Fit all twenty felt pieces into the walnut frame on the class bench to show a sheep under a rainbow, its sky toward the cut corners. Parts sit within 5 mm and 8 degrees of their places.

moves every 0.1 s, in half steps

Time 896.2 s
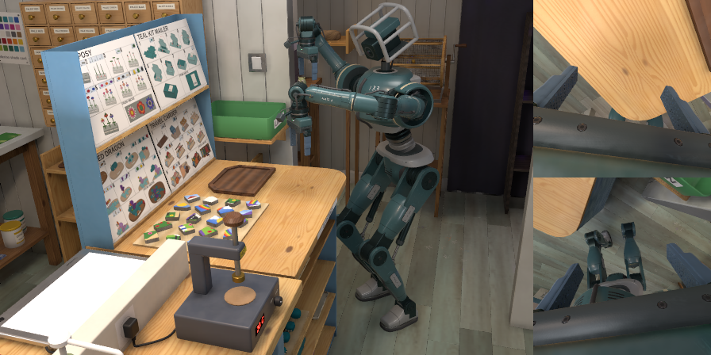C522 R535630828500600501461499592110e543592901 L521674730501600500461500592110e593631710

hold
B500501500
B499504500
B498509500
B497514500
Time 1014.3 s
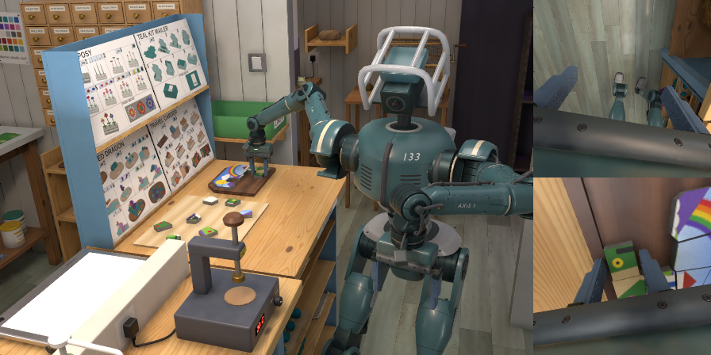C522 R482712768500600501405500531045e532622724 L562667487501600500418500557110e633625510

hold
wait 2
R500488500
R500472498
R495456488500492500500
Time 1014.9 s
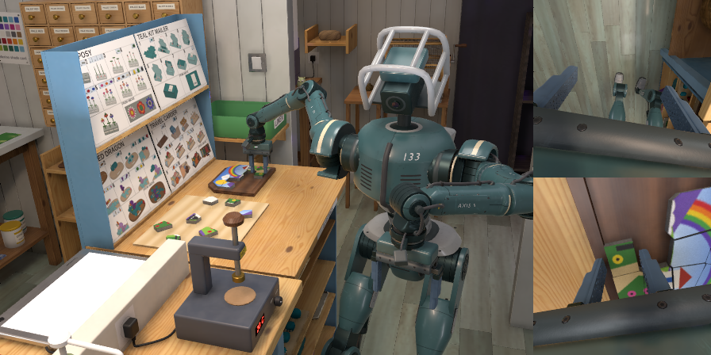C522 R482708767500600501405500530045e532621723 L562667487501600500418500557110e633625510

R491452472500482500503e497452482
R479464447500464500500e485438473
R470478424500446500500e478442471
R463488406500434500500e478450471
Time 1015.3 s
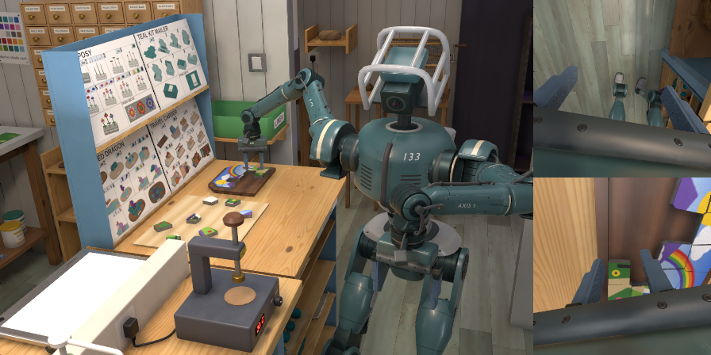C522 R476700754500600501400500498048e530609718 L562667487501600500418500557110e633624510

R458492396500428500500e481460473
R456494392500426500500e483472481
R454498390500424500500e483484487
R456504390500426500500e477494491
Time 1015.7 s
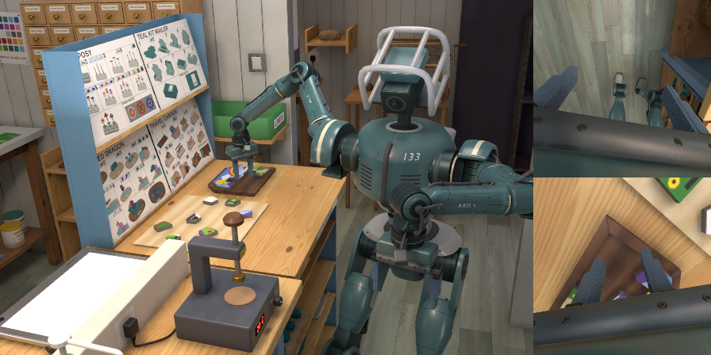C522 R468700734500600502413501451048e526602714 L562667487501600500418500557110e632624510

R456508392500426500500e472500494
R459510402498432500500e468506496
R465514414498440500500e466510496
R477520437498458500500
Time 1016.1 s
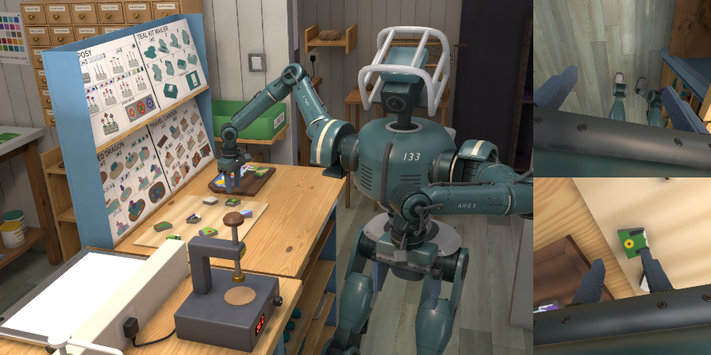C522 R458703710500600502452501412048e519603712 L562667487501600500418500557110e632625510

R486522463500476500500
R493514482500488500500
hold
hold
hold
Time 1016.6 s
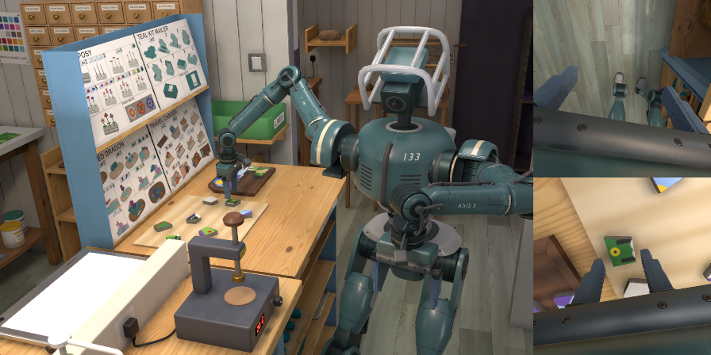C522 R457705707500600502459501409048e515605712 L562667487501600500418500557110e632625510

R500512502
R500524502
R500530502
R500528500498502500500
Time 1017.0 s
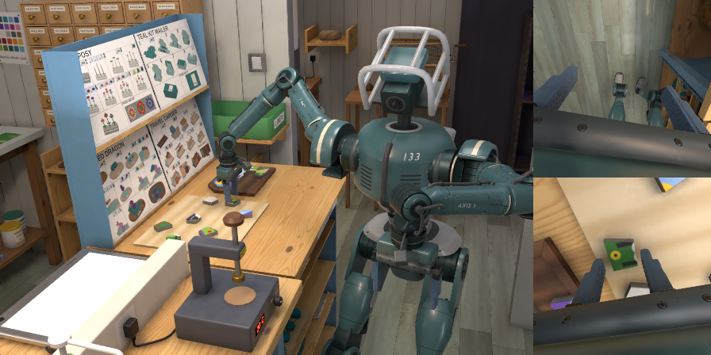C522 R456709707500600502459501409048e514607712 L562667487501600500418500557110e633625510

R500522500
R500512500
hold
hold
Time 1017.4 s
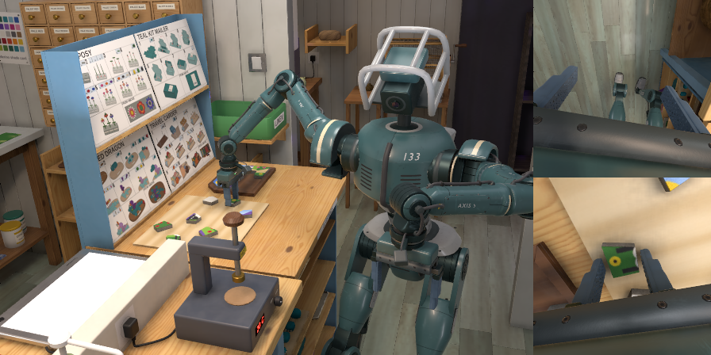C522 R457712707500600501458501409048e512608713 L562667487501600500418500557110e633625510

R500500500500500500483
hold
hold
hold
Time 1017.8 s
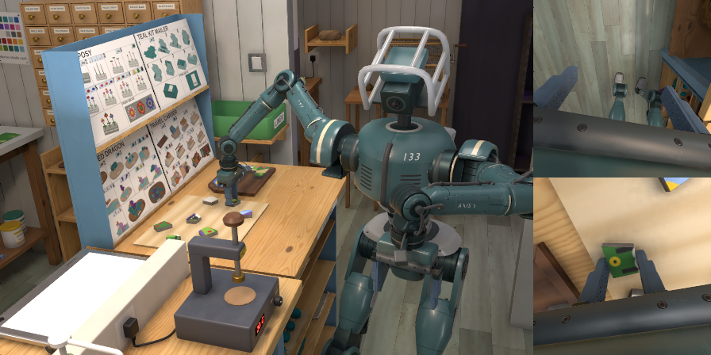C522 R457712707500600501458501409037e512608713 L562667487501600500418500557110e633625510

hold
hold
hold
R500490500
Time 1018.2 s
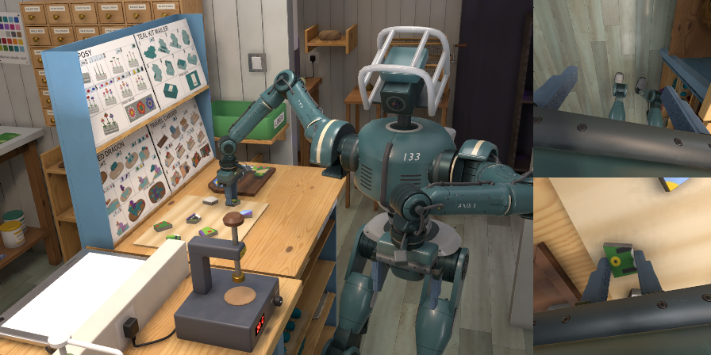C522 R457712707500600501458501409033e512608713 L562667487501600500418500557110e632625510

R500474502
R505454510500508500500
R509442524500520500500
R518454545502538500500
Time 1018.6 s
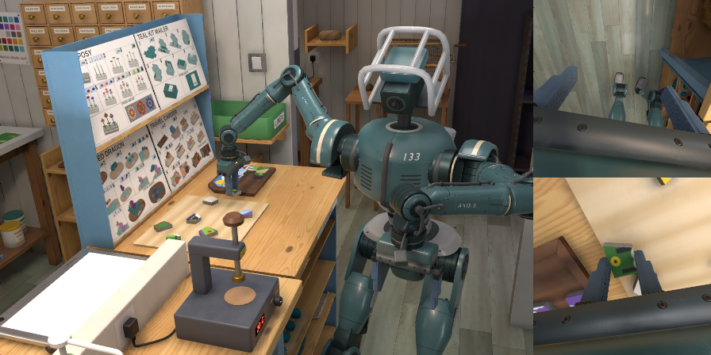C522 R458702711499600501449501414033e518605713 L562667487501600500418500557110e632625510

R527474563500554500500e530478494
R532488578500568500500
R537492586500576500500
R539496590500578500500
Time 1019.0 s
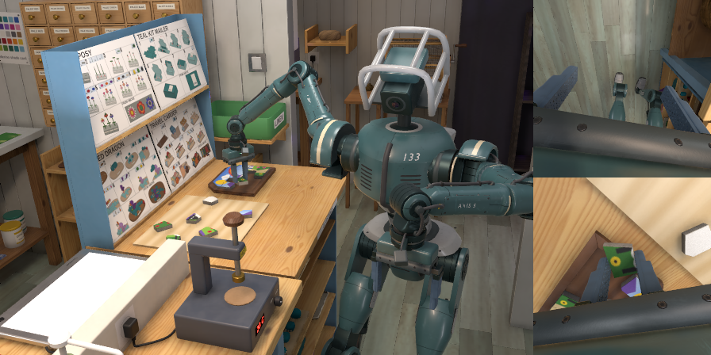C522 R466699728500600501413500451033e524601712 L562667487501600500418500557110e633625510

R539500592500578500500e512500503
R537504590500576500500
R537508588502576498500
R534512580500572498500
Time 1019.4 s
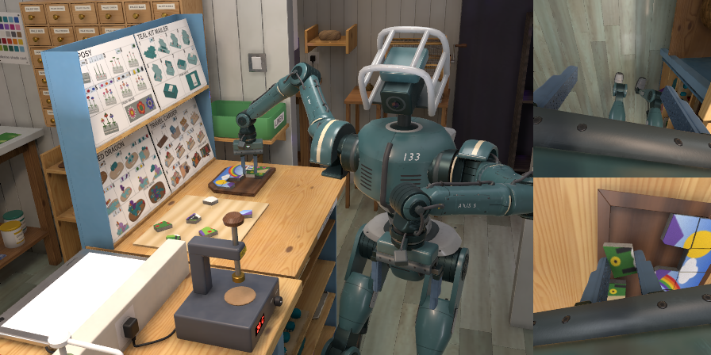C522 R474700748500600501400500508033e526603714 L562667487500600500418500557110e633625510

R530516570500562500500e495520510
R521520551502544500500
R514522531502526500500
R507514514500512500500
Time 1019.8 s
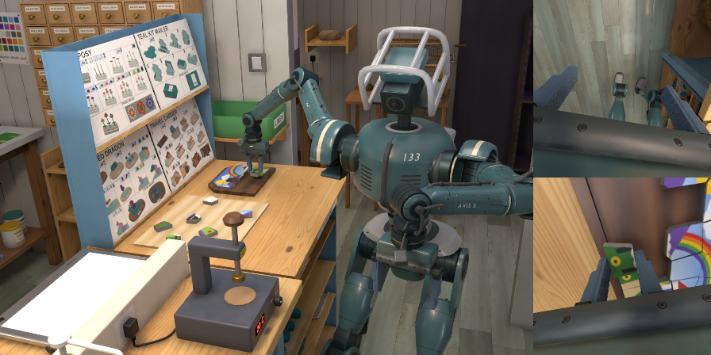C522 R478704757500600501406500535033e525607716 L562667487501600500418500557110e633625510

hold
R500500500
hold
R500502500
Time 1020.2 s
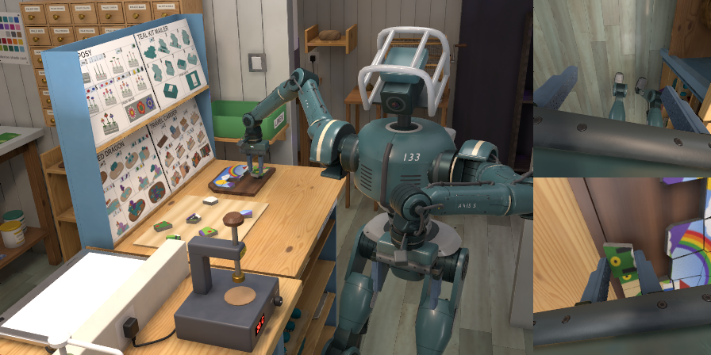C522 R479705757500600501407500537033e525608717 L562667487501600500418500557110e632625510

R498506500502496500500
R496510502
R496512502500496500500
R498512500
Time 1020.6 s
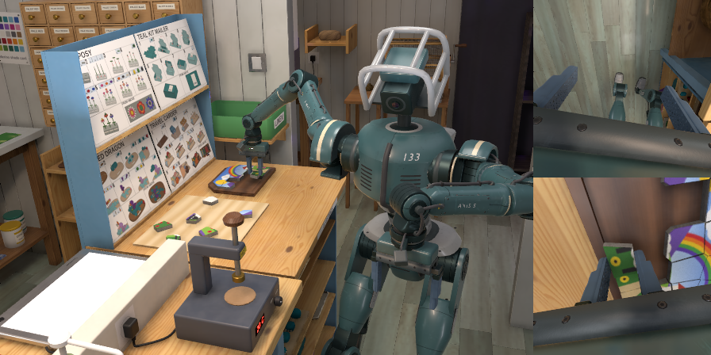C522 R478707758500600502406500534033e525609717 L562667487501600500418500557110e632625510

R500516498
R500520498
R502518500
R502512500
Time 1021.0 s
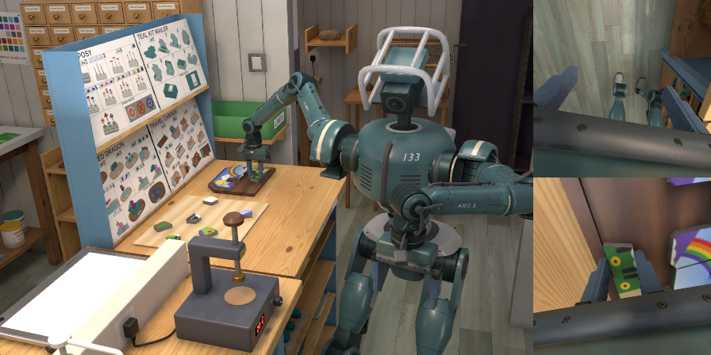C522 R478710758500600501406500534033e524611718 L562667487501600500418500557110e632625510

R502508500
R502506500500500500510
hold
hold
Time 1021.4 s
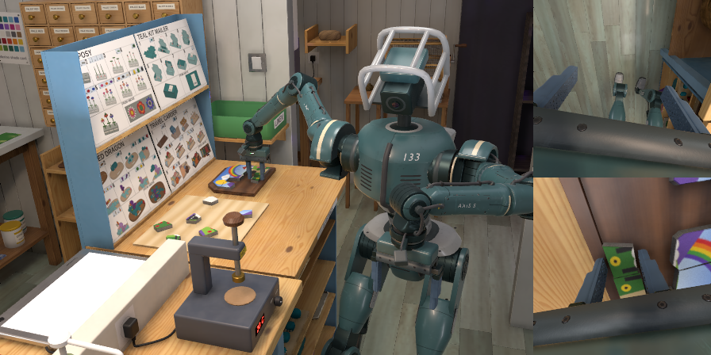C522 R478712758500600501406500534043e524612718 L562667487501600500418500557110e632625510

hold
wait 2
R500486500
R498470498
R492458492500492500500e503474488
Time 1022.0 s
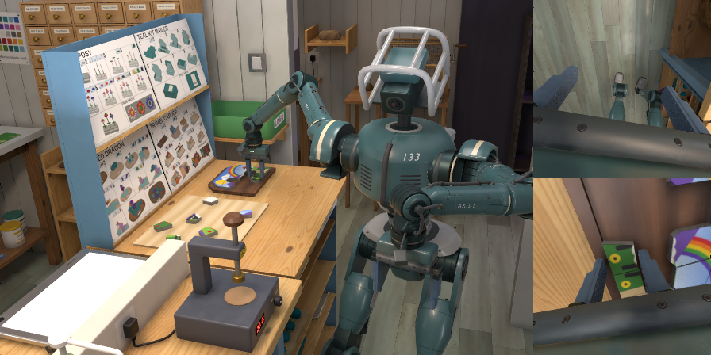C522 R478708757500600502406500534043e525610718 L562667487501600500418500557110e632625510

R481452481500482500513e499470484
R464462464500466500500e493476484
R447476447500450500500e483486489
R434488431500438500500e475494491
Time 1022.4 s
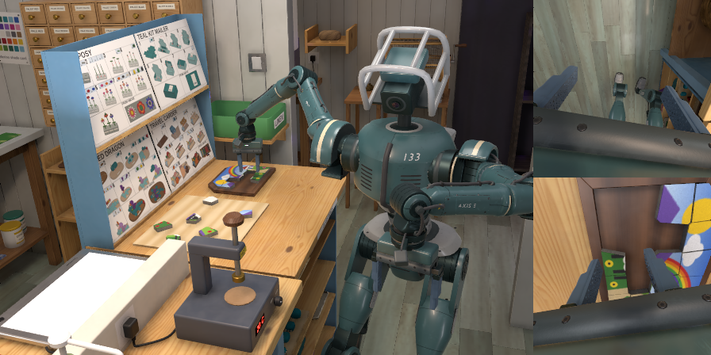C522 R471700750500600502401500510056e523605715 L562667487501600500418500557110e633625510

R424492424500432500500e468502492
R422498422500430500500e464508492
R424500424500430500500e460514494
R424504424500430500500e456520494
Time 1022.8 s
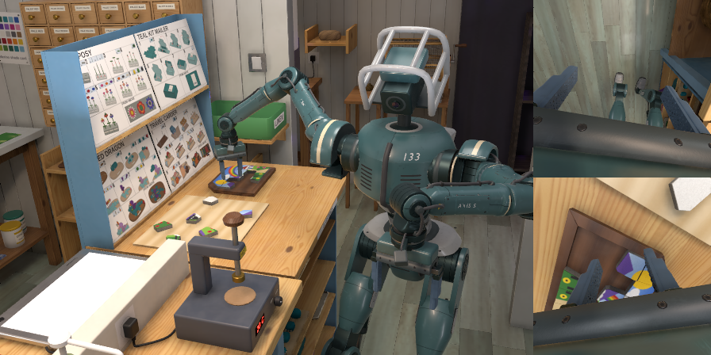C522 R454699733500600502409501459056e515606713 L562667487501600500418500557110e632625510

R424506424500430502500e454524492
R430510428498436500500e452528493
R439514439498444500500e454530492
R456520456500460500500
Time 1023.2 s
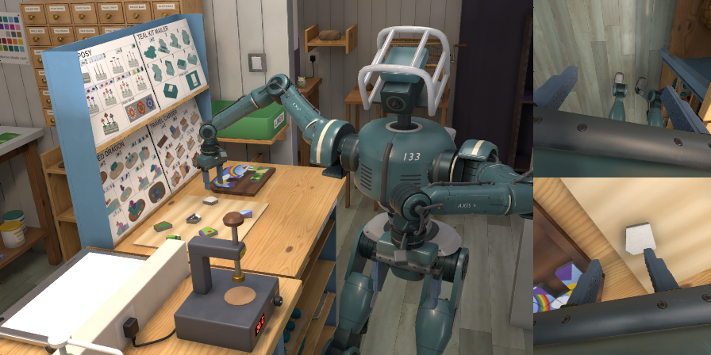C522 R438702718500600501439501421056e504612711 L562667487501600500418500557110e632624510

R475522473500476502500
R487514487
R496506498500498500500
R500500500500500500500
